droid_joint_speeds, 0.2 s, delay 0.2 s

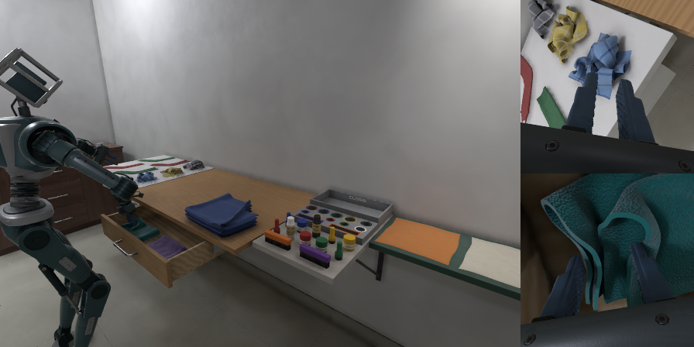R joints 43 37 -90 108 -144 75 79, 343 -122 741, 16 0 -99, 0 -100 0, 45. L joints 106 80 -132 134 14 -40 -165, 456 270 992, 79 -19 -58, -61 -29 -74, 20. Torso joints 442. Base. Camera -189 -1526 1403, 71 64 -29, 66 -75 -1

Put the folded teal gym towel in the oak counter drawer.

[0.00, 0.13, 0.09, 0.15, 0.12, -0.17, -0.04, 0.59, 0.00, 0.00, 0.00, 0.00, 0.00, 0.00, 0.00, 0.82, 0.000, 0.000, 0.000, 0.00]
